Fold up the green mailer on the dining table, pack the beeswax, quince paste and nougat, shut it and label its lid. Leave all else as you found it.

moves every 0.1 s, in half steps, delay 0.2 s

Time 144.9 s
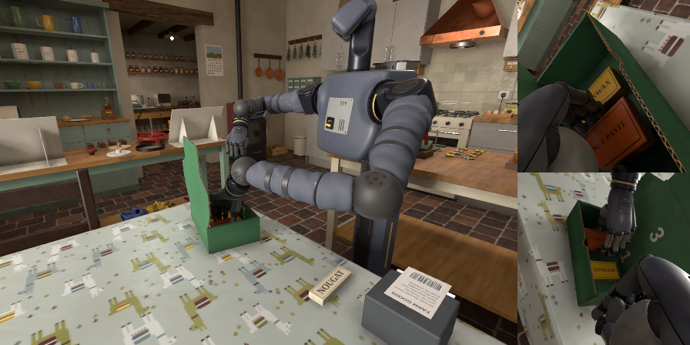C518 R483567491500600500482500402000t521544580i518547624m506543575r490540566l478539560e505521592 L475600430482598491542499409053t515486624i521418625m504419626r487419622l473423609e556549366

L500508500
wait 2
Lt500494500i500502500m500502500r500501500
Lt500501500i500501500m500501500r500501500
Lt500501500i500498500m500498500r500498500l500498500
Lt500502500i500497500m500497500r500497500l500497500
Lt500503500i500495500m500495500r500495500l500495500
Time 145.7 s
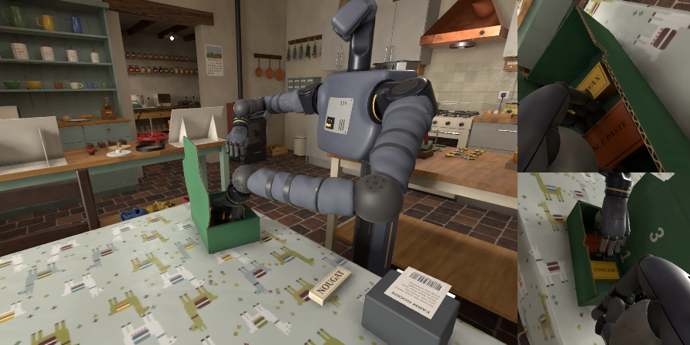C518 R484567491500600500482500402000t521544580i518547624m506543575r490540566l478539560e505521592 L475603430481598491542500409055t515488624i521419625m503419626r487419622l473423609e557551367

L500500500t500505500i500494500m500496500r500495500l500491500
L500494500i500493500l500493500
L500480500t500502500i500494500
L498452499i500500501l500498500
L500426500i500502500l500498500
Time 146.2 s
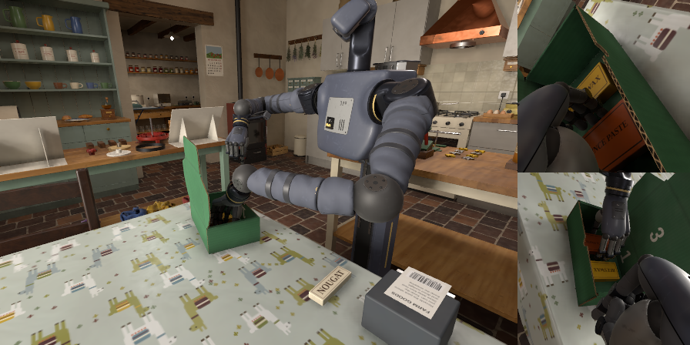C518 R484567491500600500482500402000t521544580i518547624m506543575r490540566l478539560e505521592 L475603430481598491542499409066t515493624i521412625m503414626r487413622l473413609e556551366

L500412500i500503500e488458484
L500410500
L500422500
L504440495r500501500
L523462461500498500500
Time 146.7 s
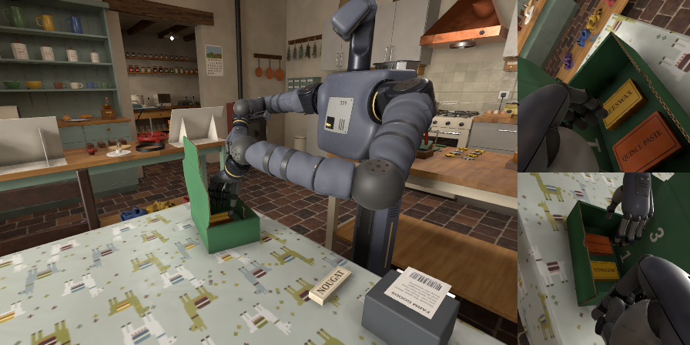C518 R484567491500600500482500402000t521544580i518547624m506543575r490540566l478539560e505521592 L475582430481598491542499409065t515493624i521413625m503413626r487413622l473411609e554543363

L544482423500496500500t500499500i500501500m501501500l500501500
L555492403500494500500
L557494404500494500500t500498500
L562494409501492498500t500499500
L567496415501492498500
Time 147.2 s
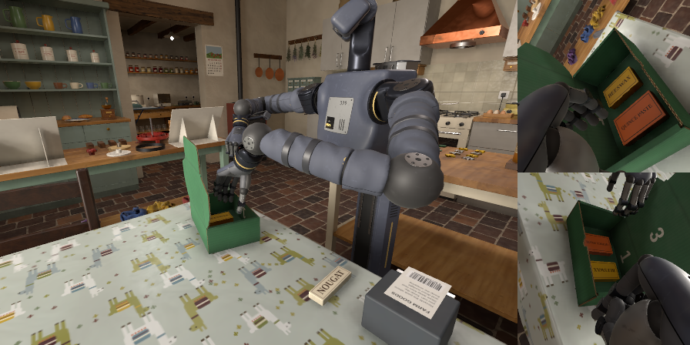C518 R484567490500600500482500402000t521544580i518547624m506543575r490540566l478539560e505521592 L484575414481598490545500411064t515493624i521414625m504414626r487413622l473412609e564538355

L575498423500490500500e602468468
L585500430500488500500e609460474
L593500440501486498500e613454481
L595502447501486498500
L597504450500484500500
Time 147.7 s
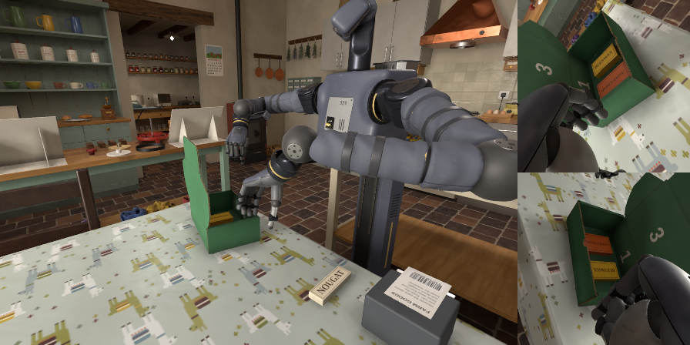C518 R484567491500600500482500402000t521544580i518547624m506543575r490540566l478539560e505521592 L503574392482598489553500415063t515492624i521414625m504414626r487413622l473412609e592531345

L599504450500484500500
L599506450501484498500
L594514451501486498500
L579538459498488499500
L562560469498490499500
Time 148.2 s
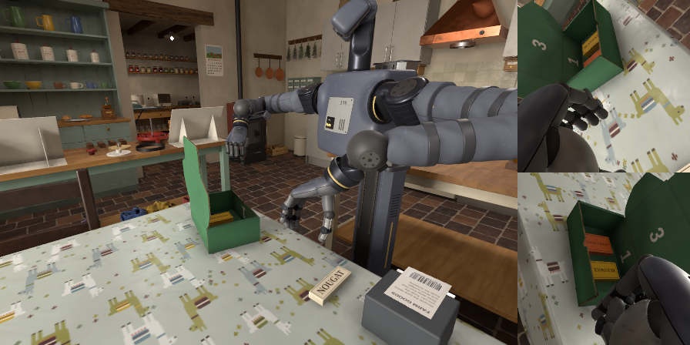C518 R484567491500600500482500402000t521544580i518547624m506543575r490540566l478539560e505521592 L529575378484598487565500424063t515492624i521414625m504414626r487413622l473412609e623513345

L536564483501494498500
L512552493
L501530498
hold
hold
